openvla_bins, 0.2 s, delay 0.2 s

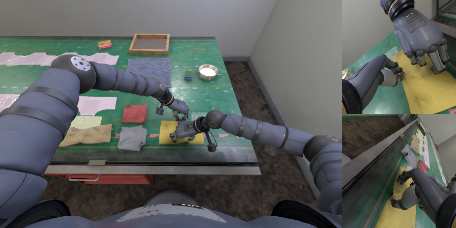R 56 125 685, -3 47 88, -100 -1 -3, 55, tips 14 12 124, 24 81 125, 6 81 125, -10 40 66, -22 39 60. L 47 34 735, 2 64 77, -100 -2 4, 0, tips 16 -44 124, 24 -52 125, 6 -50 125, -9 -41 60, -21 -40 55. Base. Head 0 55. Camera 1500, 0 -57 -82

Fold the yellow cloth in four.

129 128 129 128 128 128 142 129 129 129 128 128 128 128 128 128 128 128 128 128 128 128 128 128 128 128 128 128 0 128 128 128 128 128 128 128 128 128 128 128 128 128 128 128 128 128 128 128 128
